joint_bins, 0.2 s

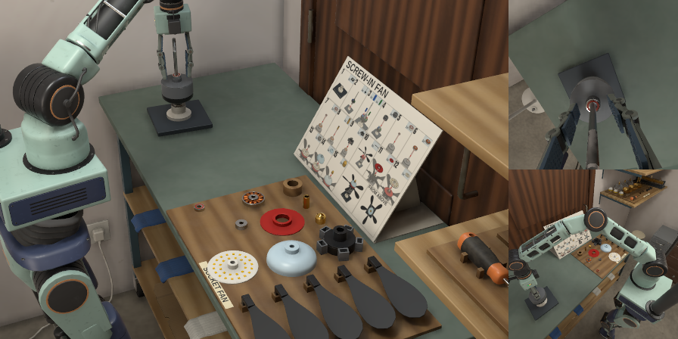R joints -20 57 41 71 -38 65 -8, 488 413 163, 0 0 -100, 95 -31 0, 54. Torso joints 436. Base. Camera -299 -1432 1122, 41 73 -54, 87 -49 -1

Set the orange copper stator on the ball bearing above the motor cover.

128 128 128 128 128 128 128 132 128 128 128 128
